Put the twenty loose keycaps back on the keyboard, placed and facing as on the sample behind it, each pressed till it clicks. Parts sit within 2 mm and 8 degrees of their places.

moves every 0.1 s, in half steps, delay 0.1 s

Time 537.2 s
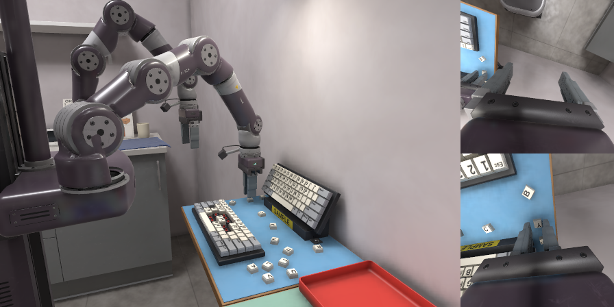C513 R516588472500600500471500596024e480481438 L462552506499600500457500590094e416447486

R500500500
R500508500500502500500
R500514500
R498516499
R499512497
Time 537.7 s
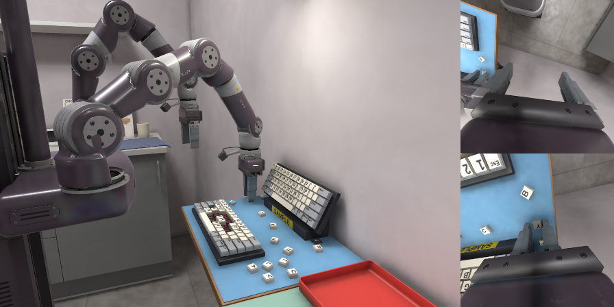C513 R516590472500600499472500596024e480482439 L462552506499600500457500590094e416447486

R499508497
R499504497502502501490
hold
R498498499500500500500
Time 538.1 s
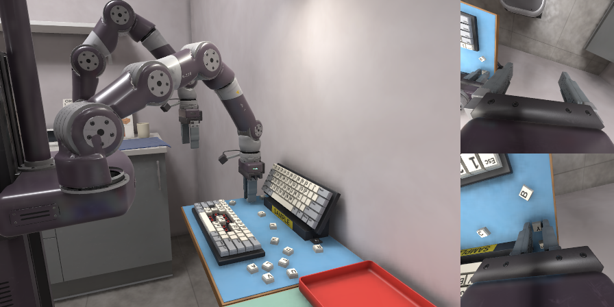C513 R516592472500600500472500596017e481484439 L462552506499600500457500590094e416447486

hold
R498496499500500500496
R499484497
R498470495
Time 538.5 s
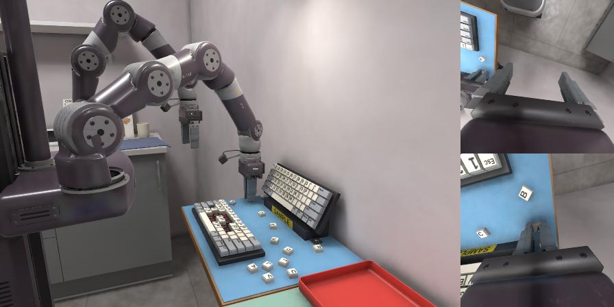C513 R516592472500600500472500596017e481484439 L462552506499600500457500590094e416447486

R492460482
R485456462500498500500
R473458431
R465466404500498500500
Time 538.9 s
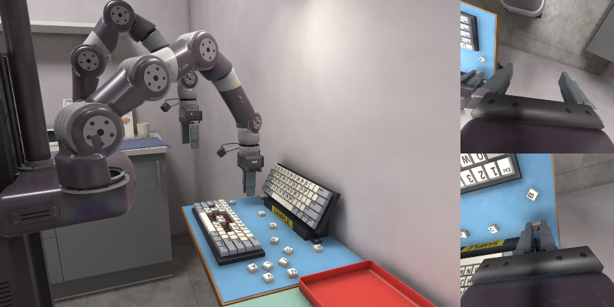C513 R515584468500600500472500596017e478477435 L462552506499600500457500590094e416447486

R459480391
R458492389497498501500
R457498391497498501500
R458500393
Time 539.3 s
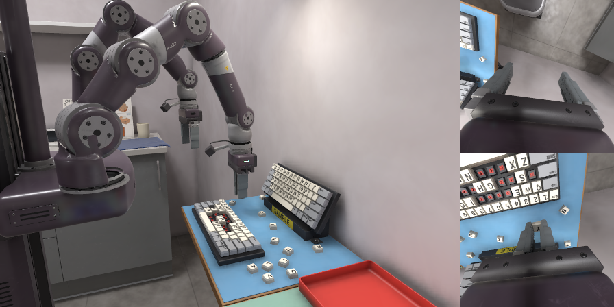C513 R507580448500600501471499596017e475464424 L462552506499600500457500590094e416447486

R464504411
R472508429497498501500
R482512454
R491516475
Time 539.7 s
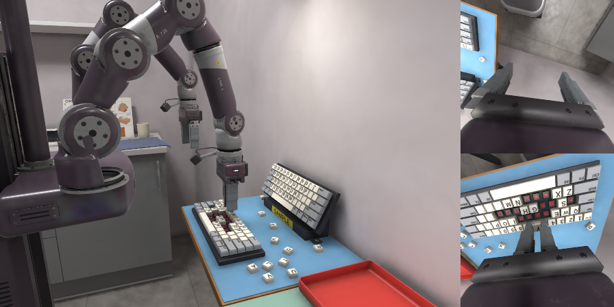C513 R499581429500600501470499595017e474460415 L462552506499600500457500590094e416447486

R496516490
R497514497
R498510499
R498506499
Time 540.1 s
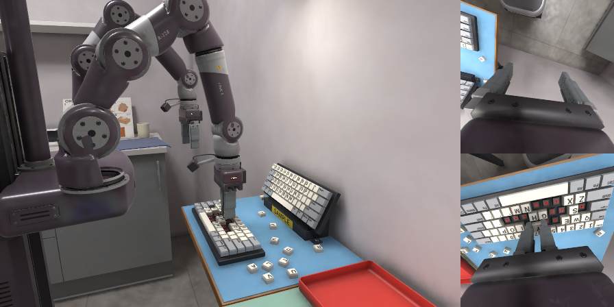C513 R498584426500600500470500595017e476461414 L463552506499600500457500590094e416447486

hold
R498500499
hold
hold
R500498500500500500510
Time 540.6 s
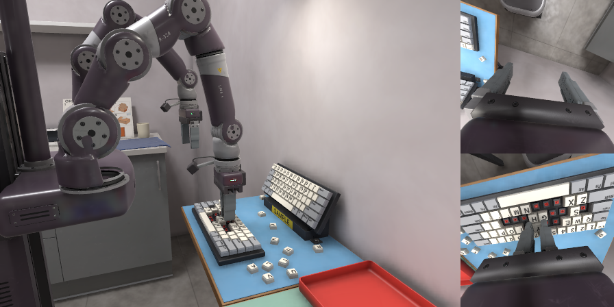C513 R498585426500600500470500595017e476462415 L462552506499600500457500590094e416447486

R500498500500500500505
hold
hold
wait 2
R498494499
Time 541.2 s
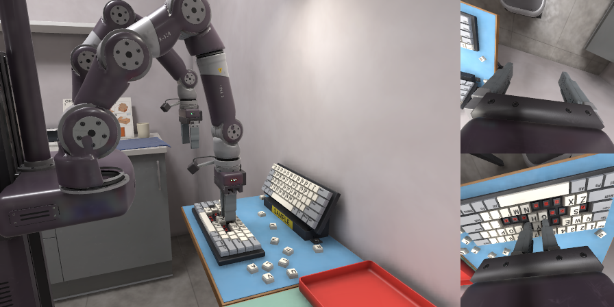C513 R498585426500600500470500595022e476462415 L462552506499600500457500590094e416447486

R498490499501500498486
hold
R498496499
hold
